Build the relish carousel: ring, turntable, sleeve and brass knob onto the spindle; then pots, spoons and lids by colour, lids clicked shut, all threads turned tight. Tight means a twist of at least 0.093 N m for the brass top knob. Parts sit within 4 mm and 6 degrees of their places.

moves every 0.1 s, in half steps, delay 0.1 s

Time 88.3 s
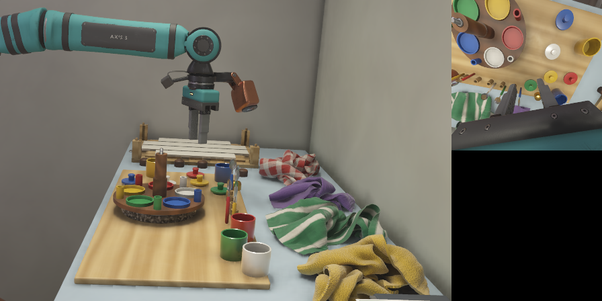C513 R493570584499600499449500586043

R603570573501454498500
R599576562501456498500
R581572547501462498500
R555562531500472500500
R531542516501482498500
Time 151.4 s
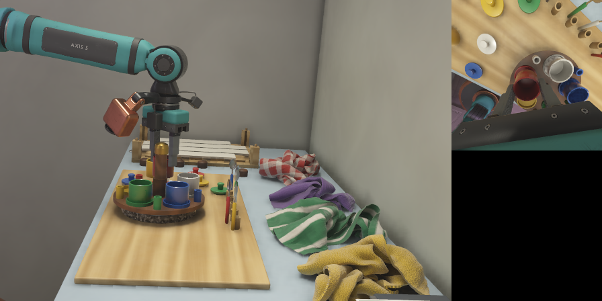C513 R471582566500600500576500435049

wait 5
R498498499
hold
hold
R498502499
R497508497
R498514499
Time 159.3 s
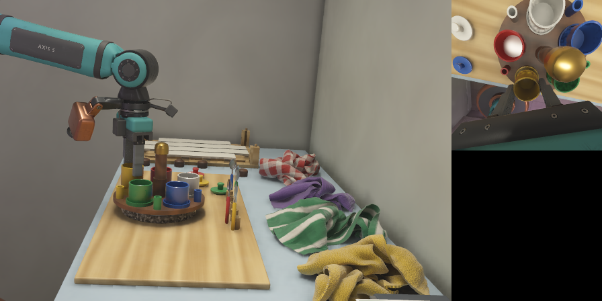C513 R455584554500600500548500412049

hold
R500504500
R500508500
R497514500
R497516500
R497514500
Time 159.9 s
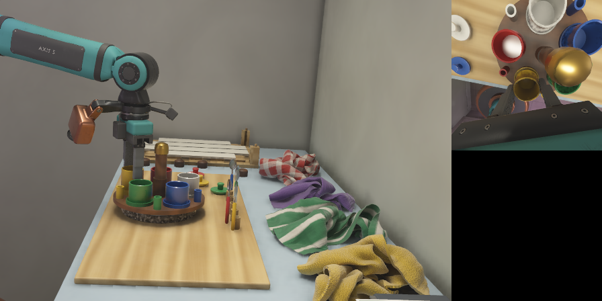C513 R455586554500600500548500412049

R499512502
R499508502
hold
hold
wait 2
R497500500500500500513
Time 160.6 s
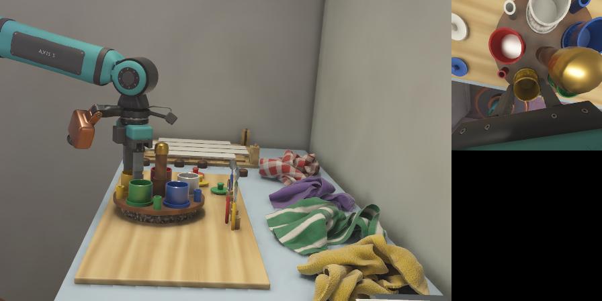C513 R455588554500600500548500412049

hold
hold
hold
R499488502
R499474502
R500446500500496500500
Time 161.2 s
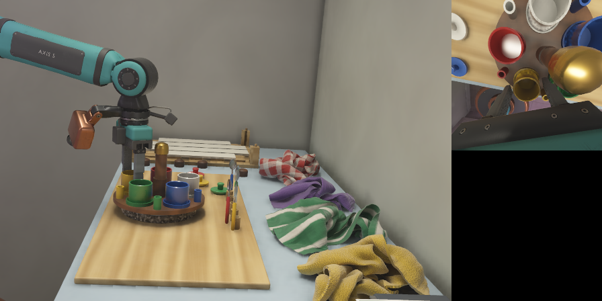C513 R455588554500600500548500412062

R500412500500492500500
R508384499498486499500
R520370501498484499500
R547382503500484500500
R583408504500484500500
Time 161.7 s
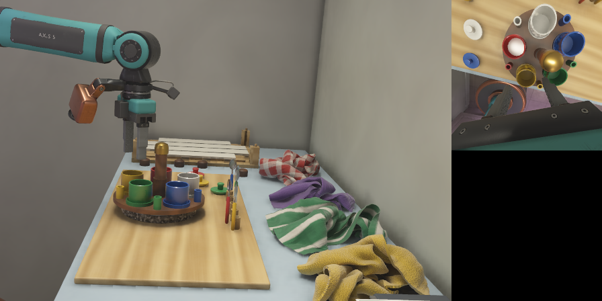C513 R457568554500600500555500416062

R615442503500484500500
R635470504500484500500
R645492504500482500460
R648508504500482500460
R648524504501482498461
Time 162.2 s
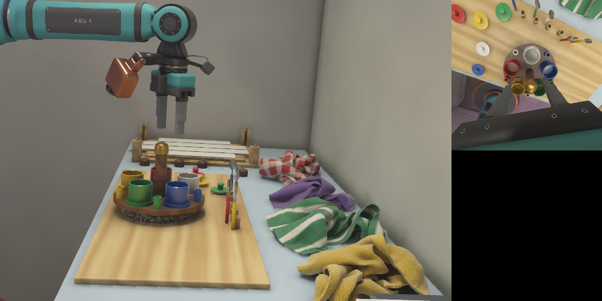C513 R478558554500600500563500422057

R645536504501484498500
R634552505501484498500
R621568505500484497500
R591572503500486497500
R557564503498490499500
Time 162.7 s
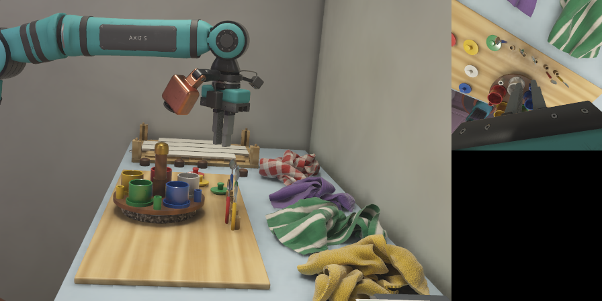C513 R507566555499600500572501431018

R526544501500494500500
R509524502
hold
hold
hold
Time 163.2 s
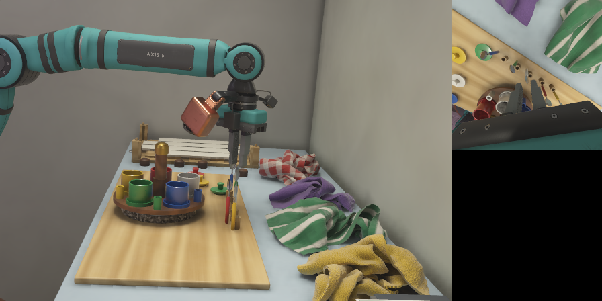C513 R515576556500600500575500434018

hold
R497508500
R497524500
R497548500
R500566500
R499574502
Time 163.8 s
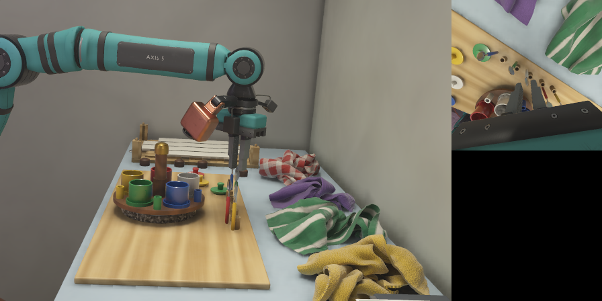C513 R515579556500600500575500434018

R499570502
R497552500
R497534500
hold
R499506502
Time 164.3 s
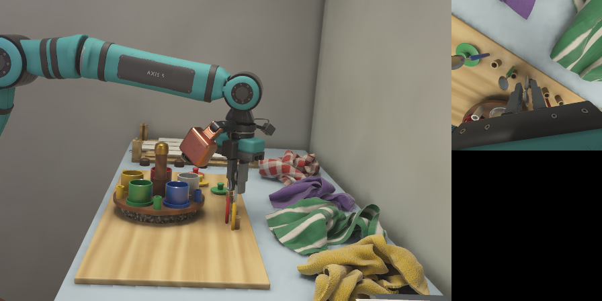C513 R515593556500600500575500434018

hold
R499498502498500499482
hold
hold
hold
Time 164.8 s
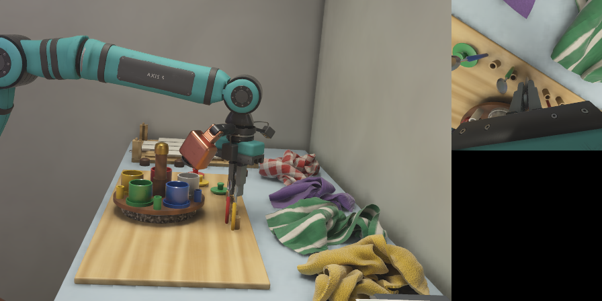C513 R515594556500600500575500434008

R497496500
R497486500
R497470500500498500500
R496446502500490500500
R488428505500480500500
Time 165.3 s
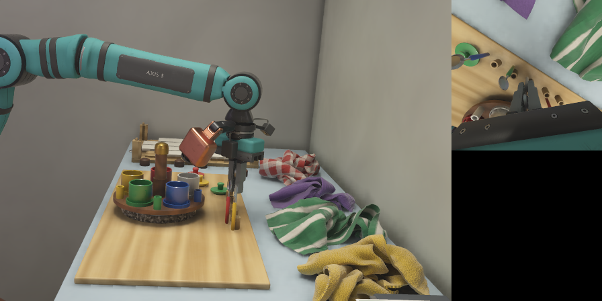C513 R515591556500600500576500435007

R473420511500468500500
R457418517500462500500
R444426523500456500500
R433432527500456500500
R426444532500454500500
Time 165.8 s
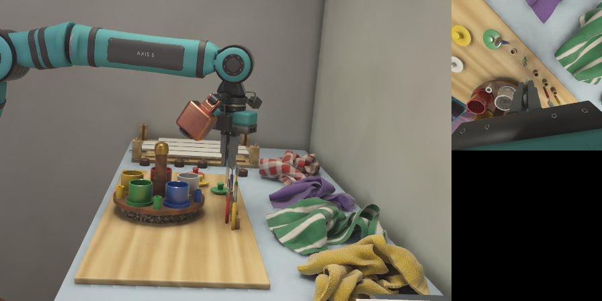C513 R508576558500600500589500454007

R419454534500454500500
R415468536500454500500
R414482535502456501500
R418504533502456501500
R429526529500458500500
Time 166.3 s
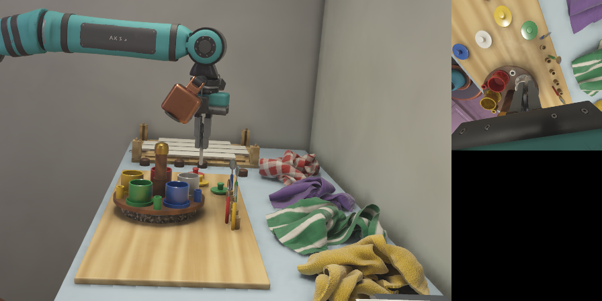C513 R492569565500600500599500485007

R449538520500464500500
R470538511500474500500
R486524504500484500500
R496512502
hold
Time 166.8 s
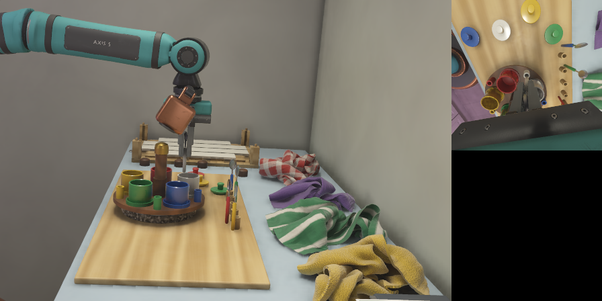C513 R484576568500600500600500506007

hold
hold
R497506500
R497516500
R499530502
R499538502
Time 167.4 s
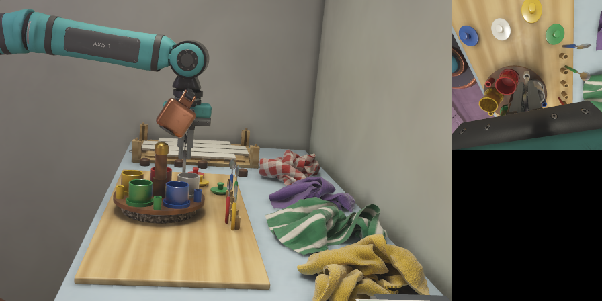C513 R484578568500600500600500507007

R499538502
R497534500
R497520500
R498510499
hold
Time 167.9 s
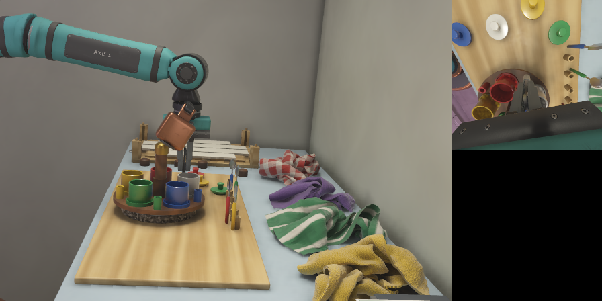C513 R484585568500600500600500507007

hold
hold
R499498502500500500510
hold
hold
R497498500
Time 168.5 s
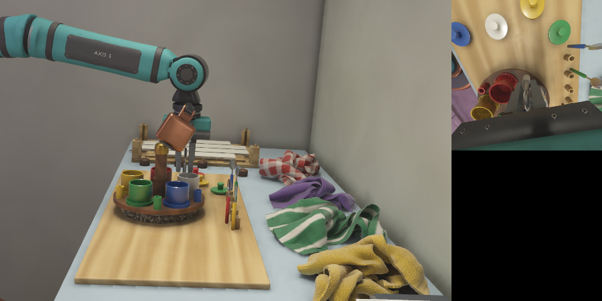C513 R484585568500600500600500507017

R497490500
R497476500500498500500
R498446499500494500500
R500414497500488500500
R507396488500484500500
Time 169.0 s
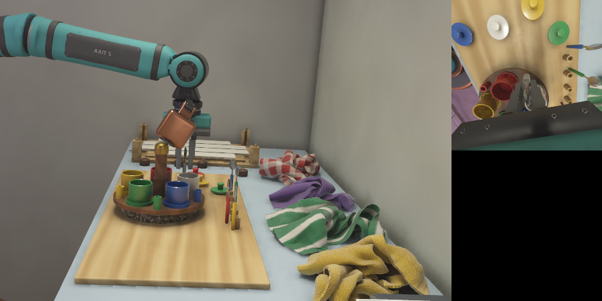C513 R484582568500600500600500508017

R519402474500482500500
R537430450500480500500
R559466424500478500500
R574498400500478500500
R583522389500476500500
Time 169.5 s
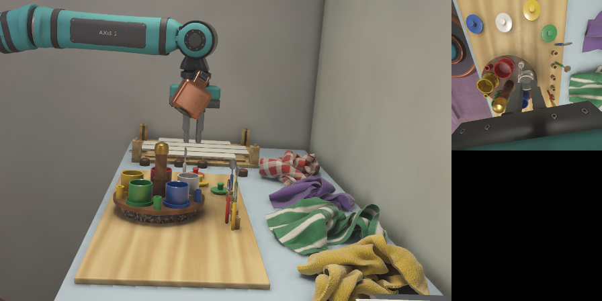C513 R489565561500600500598500521017

R584536388500476500500
R579542394498476499500
R566542412498480499500
R547536435498486499500
R526526462498490499500
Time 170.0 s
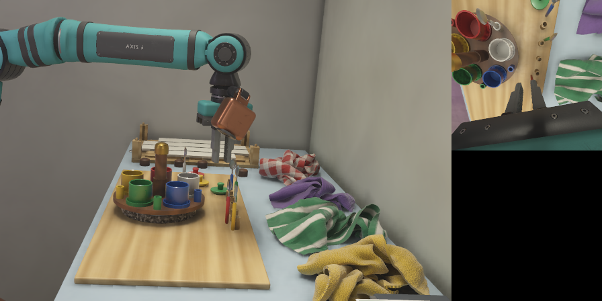C513 R506572540499600500593500537017

hold
R504504495
hold
hold
R499498502
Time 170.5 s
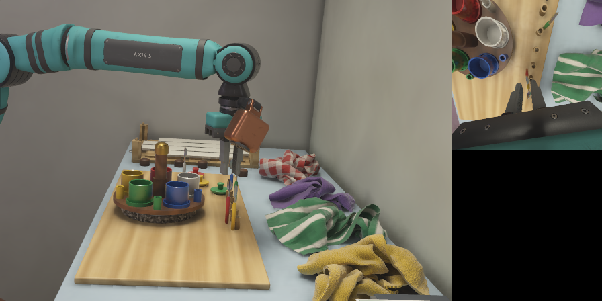C513 R510576535500600500591500541017

hold
R499508502
R499524502
R499548502
R497566503
R497572503
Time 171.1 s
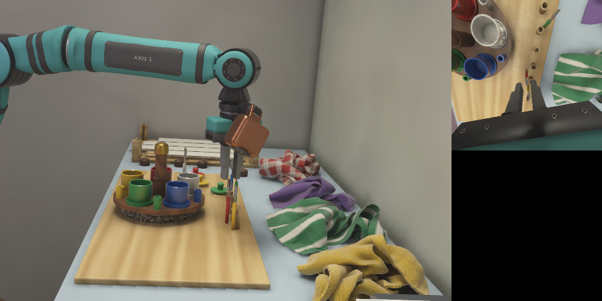C513 R510580535500600500591500541017

R496570502
R497554500
R497534500
R499516502
hold
